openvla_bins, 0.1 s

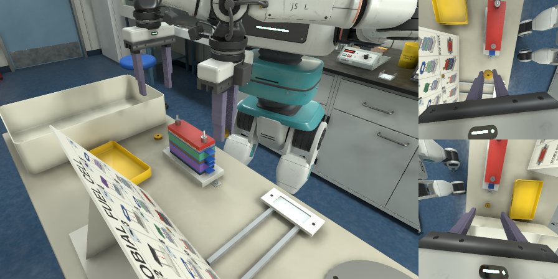R -156 -154 767, -1 83 56, -74 37 -56, 75. L 32 -18 585, -1 82 57, 58 -45 67, 26. Base. Camera 499, 1 -83 -56

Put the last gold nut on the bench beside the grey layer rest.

139 136 118 128 128 128 149 134 144 127 129 141 137 27 128 128 128
